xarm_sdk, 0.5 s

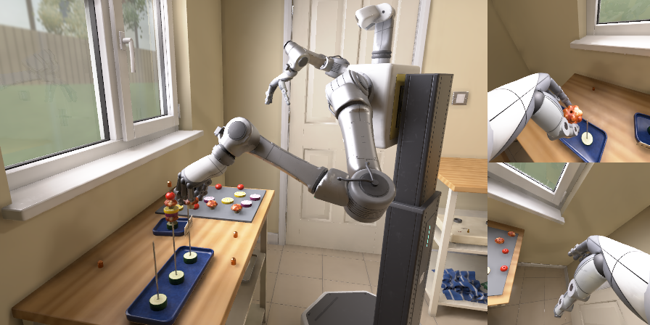R 559 -58 430, 0 0 -100, 100 0 0, 104, tips 9 -10 133, 25 112 135, 7 113 135, -11 113 131. L 267 711 221, 42 -6 -91, -13 -99 1, 26, tips 13 -19 134, 17 -73 136, 7 -49 68, -11 -46 60. Base. Camera -397 1192 536, 67 -70 -26, -73 -69 -1
right.set_servo_cartesian([559.0, -58.5, 429.5, -179.9, 0.1, 90.0])
right.set_gripper_position(850)
right.move_thumb(8.8, -10.0, 133.1)
right.move_index(24.9, 112.2, 134.9)
right.move_middle(6.5, 112.7, 135.3)
right.move_ring(-11.4, 113.1, 131.3)
left.set_servo_cartesian([266.7, 711.0, 221.0, 179.4, -25.0, -7.4])
left.set_gripper_position(214)
left.move_thumb(13.3, -18.5, 133.8)
left.move_index(16.6, -73.1, 135.7)
left.move_middle(7.0, -48.6, 67.7)
left.move_ring(-11.1, -46.3, 60.2)
base.move(0.0, 0.0, 0.0)

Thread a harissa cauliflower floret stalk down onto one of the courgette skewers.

right.set_servo_cartesian([559.1, -58.7, 429.5, -179.9, 0.1, 90.0])
left.set_servo_cartesian([184.6, 805.6, 220.2, 179.9, -24.9, 0.9])
left.set_gripper_position(91)
left.move_thumb(14.2, -30.7, 132.3)
left.move_index(18.4, -61.4, 132.4)
left.move_middle(7.1, -47.8, 67.8)
left.move_ring(-11.1, -46.3, 60.1)
